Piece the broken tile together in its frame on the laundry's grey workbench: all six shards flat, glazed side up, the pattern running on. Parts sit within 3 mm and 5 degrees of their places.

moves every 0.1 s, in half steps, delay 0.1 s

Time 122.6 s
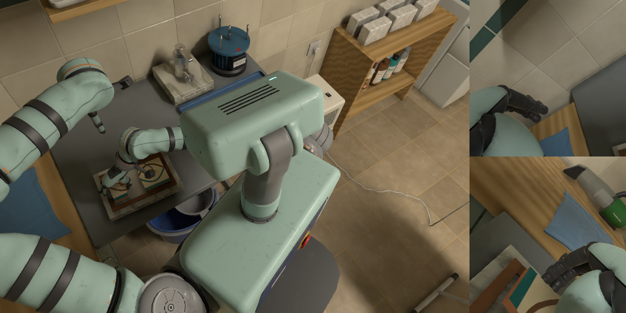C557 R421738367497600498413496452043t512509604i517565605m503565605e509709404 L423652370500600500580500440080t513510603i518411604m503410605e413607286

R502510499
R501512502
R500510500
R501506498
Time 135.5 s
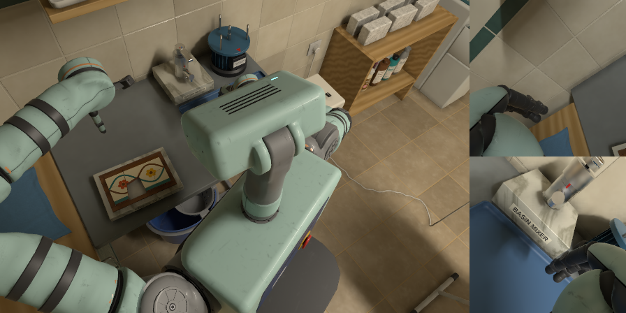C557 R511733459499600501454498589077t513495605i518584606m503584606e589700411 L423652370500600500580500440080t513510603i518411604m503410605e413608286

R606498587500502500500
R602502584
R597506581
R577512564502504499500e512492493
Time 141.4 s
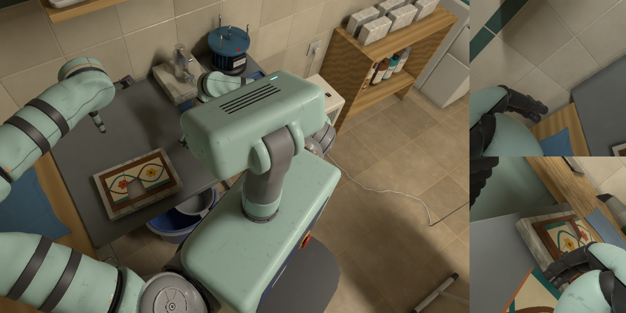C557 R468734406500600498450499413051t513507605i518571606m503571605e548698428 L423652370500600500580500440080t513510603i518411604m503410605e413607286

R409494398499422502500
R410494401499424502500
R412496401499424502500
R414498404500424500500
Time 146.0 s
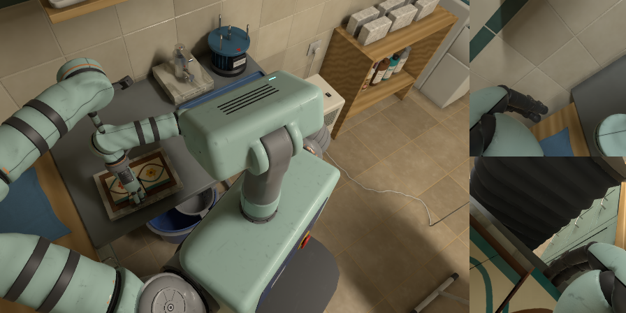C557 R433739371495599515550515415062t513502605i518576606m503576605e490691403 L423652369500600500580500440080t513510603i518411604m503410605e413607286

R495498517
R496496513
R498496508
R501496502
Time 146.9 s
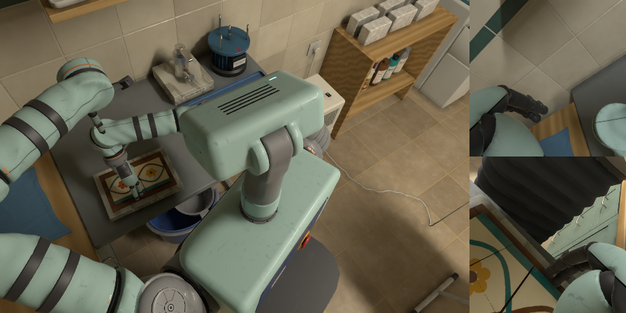C557 R432739374495599515550515415062t513502605i518577606m503577605e489690403 L423652369500600500580500440080t513510603i518411604m503410605e413607286

R508462494500502500500t500491500i500511499m500509500
R516416496494516498500t500488498m500512500
R527380502488532497500i500508499
R541392502484546497500t500496499m500505500
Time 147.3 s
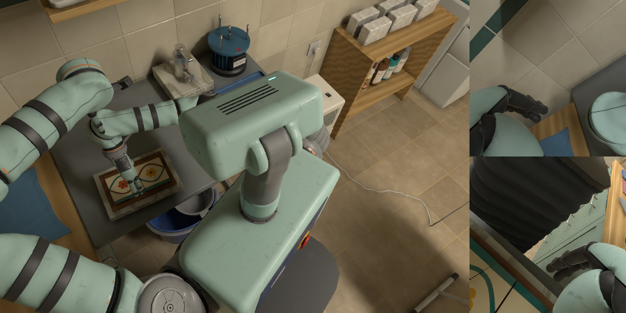C557 R435723373498599512539512409081t513491604i518588605m503588605e492683412 L423652369500600500580500440080t513510603i518411604m503410605e413607286

R551424498480554498500
R540452497482542497500
R521472498490522497500
R507488498496508499500
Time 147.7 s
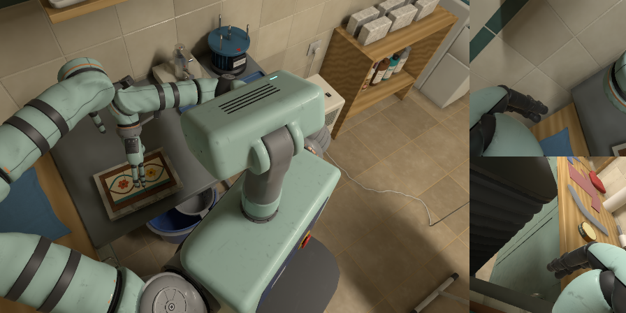C557 R443711373500600501510501400081t513489603i518588605m503590605e502682422 L423652370500600500580500440080t513510603i518411604m503410605e413607286

hold
hold
hold
hold
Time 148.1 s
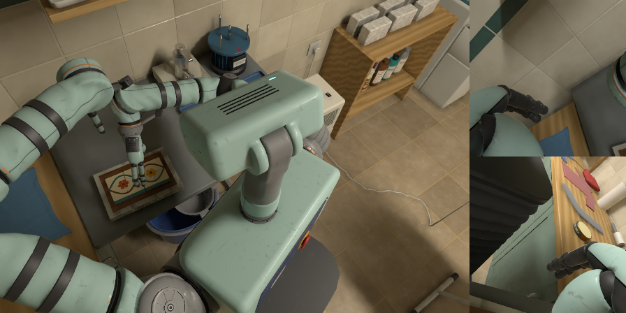C557 R443711373500600501509501400081t513489603i518588605m503590605e503683422 L423652370500600500580500440080t513510603i518411604m503410605e413607286

hold
R502496499
hold
hold
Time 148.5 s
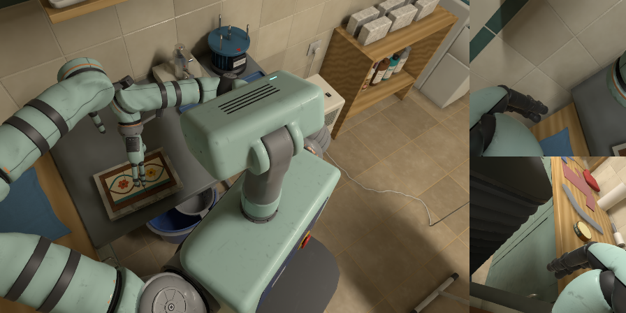C557 R443711373500600501509501400081t513489603i518588605m503590605e503682422 L423652370500600500580500440080t513510603i518411604m503410605e413607286

hold
R502498499
hold
hold
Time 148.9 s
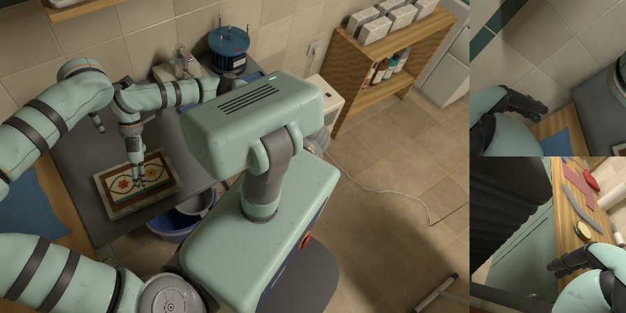C557 R443711373500600501509501400081t513489603i518588605m503590605e503683422 L423652370500600500580500440080t513510603i518411604m503410605e413607286

hold
hold
hold
hold
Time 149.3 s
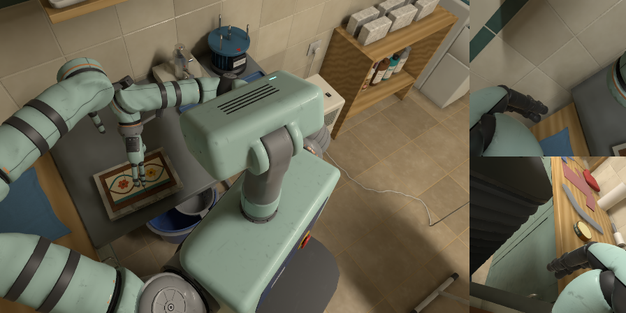C557 R443711373500600501509501400081t513489603i518588605m503590605e503683422 L423652370500600500580500440080t513510603i518411604m503410605e413607286

done
